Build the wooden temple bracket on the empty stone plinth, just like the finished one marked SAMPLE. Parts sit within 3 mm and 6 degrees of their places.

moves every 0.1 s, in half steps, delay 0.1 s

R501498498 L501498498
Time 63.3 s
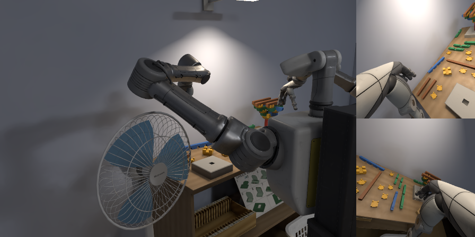C515 R641582611500600500474500597103t509490633i525612635m507613635r489613631e721568557 L507569572500600500526500403104t509510633i525388635m506387635r489387631e474520466

hold
Rr500489501
Rr499455493
Ri501500500r499437468
Rr500447443
R499498497r500476450
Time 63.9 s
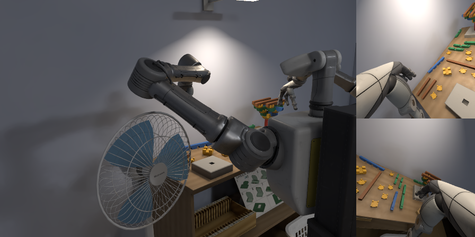C515 R641582611500600500474500597103t509490633i525612635m507613635r488567622e721568557 L507569572500600500526500403104t509510633i525388635m506387635r489387631e475520466

Rr501496473
hold
Rr501500498
R501496498 L499496497
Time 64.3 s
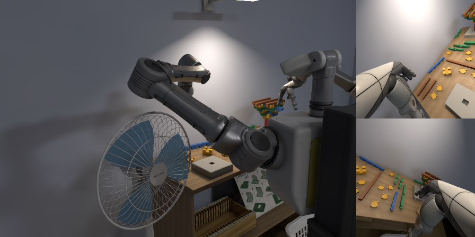C515 R641582611500600500474500597103t509490633i526612635m507613635r489543572e721568557 L507569572500600500526500403104t509510633i525388635m506387635r489387631e475520466

R501490498e497494501 L499490497e501492503
R499480497e499484502 L500482496e500482504
R500472496e499474502 L502472496e500472504
R500466496e499468502 L501464498e502466505
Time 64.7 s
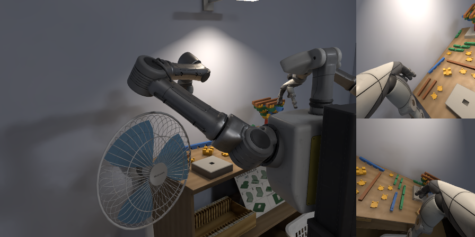C515 R641579611500600500474500597103t509490633i526612635m507613635r489543572e721566557 L507566572500600500526500403104t509510633i525388635m506387635r489387631e474519466

R501458498e496462503 L501458498e502460505
R501448498e496456504 L499450497e503454504
R501442498e494452504 L499444497e503452504
R499446497e496454504 L499446497e504454504
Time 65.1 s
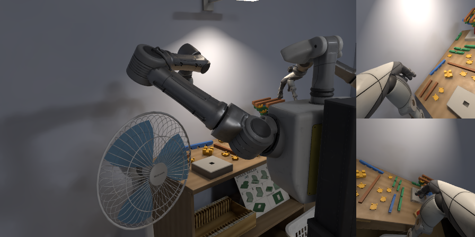C515 R641569611500600500474500597103t509490633i526612635m507613635r489543572e721558557 L507557572500600500526500403104t509510633i525388635m506387635r489387631e475510466

R499454497e496458503 L501454498e503458504
R501460498e497462501 L501460498e502460505
R501460498e497462501 L501460498e500460504
R501456498e496460503 L499456497e500458504
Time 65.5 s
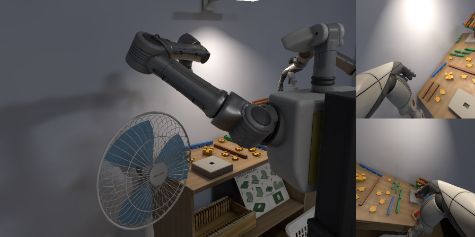C515 R641560611500600500474500597103t509490633i526612635m507613635r489543572e720548557 L507547572500600500526500403104t509510633i525388635m506387635r489387631e475501466

R500454496e496458503 L500454496e503456504
R500456496e496460503 L500456496e503458504
R499458497e496462503 L501458498e502460505
R501460498e496462503 L499460497e501460507
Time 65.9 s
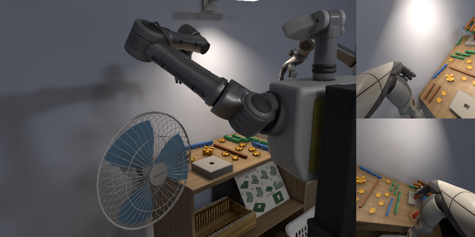C515 R641551610500600500474500597103t509490633i526612635m507613635r489543572e720539557 L507538572500600500526500403104t509510633i525388635m506387635r489387631e475492466

R501456498e496460503 L499458497e502458505
R501456498e496460503 L499458497e502458505
R499458497e496460503 L501458498e502458505
R499460497e497462501 L502460496e502460505
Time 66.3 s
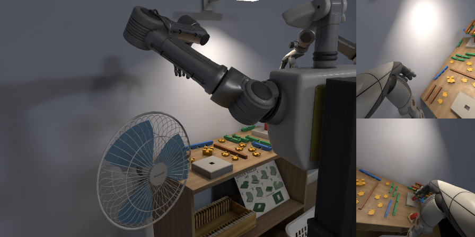C515 R641542611500600500474500597103t509490633i526612635m507613635r489543572e720530557 L507529572500600500526500403104t509510633i525388635m506387635r489387631e475483466

R499460497e496464503 L502460496e502460505
R502456496e496462503 L499456497e502460505
R502458496e497462501 L499458497e502460505
R499458497e496462503 L499458497e502460505
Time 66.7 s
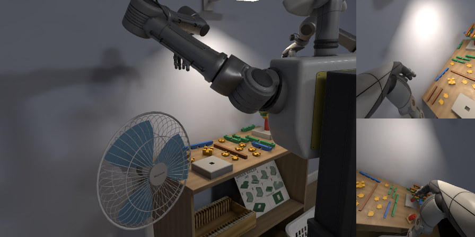C515 R641533611500600500474500597103t509490633i526612635m507613635r489543572e720522557 L507520572500600500526500403104t509510633i525388635m506387635r489387631e475475466

R499458497e496462503 L502458496e502460505
R499460497e496462503 L501460498e502460505
R501458498e496462503 L499460497e502460505
R501460498e497462501 L499460497e502460505
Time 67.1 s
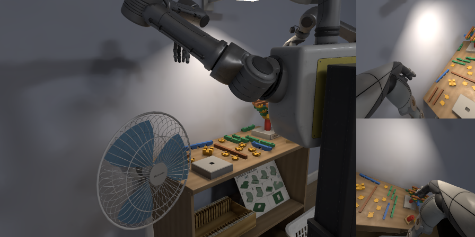C515 R641525611500600500474500597103t509490633i526612635m507613635r489543572e720513557 L507512572500600500526500403104t509510633i525388635m506387635r489387631e475466466

R500460496e497464501 L500460496e502460505
R500460496e496464503 L502458496e502460505
R501458498e496462503 L502458496e501460507
R501458498e496460503 L499460497e501460507
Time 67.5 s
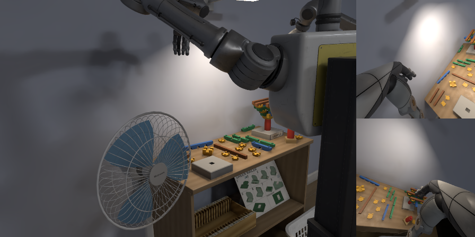C515 R641517611500600500474500597103t509490633i526612635m507613635r489543572e720505557 L507504572500600500526500403104t509510633i525388635m506387635r489387631e475458466

R499462497e499464502 L499464497e499460506
R500472496e499470502 L499472497e499464506
R500482496e499480502 L502480496e502476505
R502490496 L502490496
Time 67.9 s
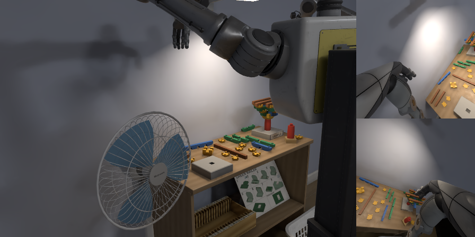C515 R641510611500600500474500597103t509490633i526612635m507613635r489543572e721497557 L507497572500600500526500403104t509510633i525388635m506387635r489387631e474450466

R501494498
hold
hold
hold
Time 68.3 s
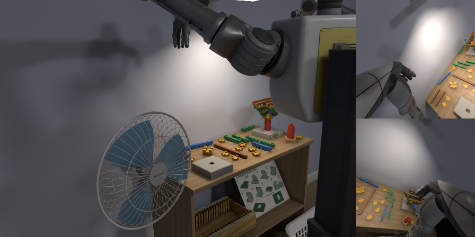C515 R641510611500600500474500597103t509490633i526612635m507613635r489543572e721496557 L507497572500600500526500403104t509510633i525388635m506387635r489387631e474448466

hold
B500499503
B499498509
B498496517
B498493525
